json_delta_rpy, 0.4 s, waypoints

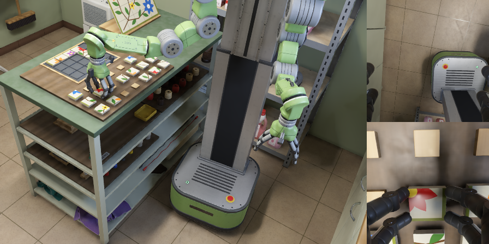R 364 -506 42, 0 0 -100, 16 99 0, 41, tips 18 -29 146, 18 28 146, -18 28 146, -18 -29 146. L 370 271 50, 0 0 -100, 0 -100 0, 126, tips 18 74 147, 18 -74 147, -18 -74 147, -18 74 147. Base. Camera 1449 265 1034, -71 -25 -66, -40 91 8

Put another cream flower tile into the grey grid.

{"right": {"position": {"x": -24.6, "y": -21.9, "z": 24.4}, "rotation": {"roll": 0.0, "pitch": 0.0, "yaw": -14.6}, "grip": 0.21, "thumb": {"thumb_x": 0.0, "thumb_y": 16.1, "thumb_z": -4.6}, "index": {"index_x": 0.0, "index_y": -21.9, "index_z": -7.4}, "middle": {"middle_x": 0.0, "middle_y": -21.9, "middle_z": -7.4}, "ring": {"ring_x": 0.0, "ring_y": 23.1, "ring_z": -7.5}}, "left": {"position": {"x": -0.3, "y": 0.1, "z": 0.1}}, "base": {"forward": -0.1, "left": 0.0, "turn_left": 0.0}}
